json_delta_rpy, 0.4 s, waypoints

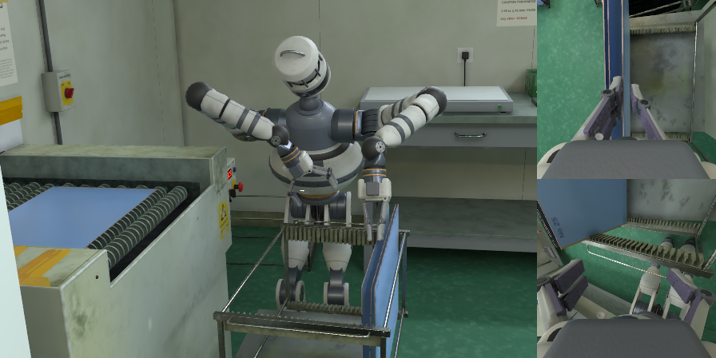R 257 54 47, -14 50 -86, -5 -87 -50, 120. L 552 249 41, 41 5 -91, -5 -100 -7, 13. Camera 2203 349 686, -93 -22 -28, -22 98 -4

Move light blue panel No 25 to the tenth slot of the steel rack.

{"right": {"position": {"x": 0.9, "y": -0.5, "z": 0.3}}, "left": {"position": {"x": 0.7, "y": 6.1, "z": -20.0}, "rotation": {"roll": -4.0, "pitch": 0.4, "yaw": 0.0}}}
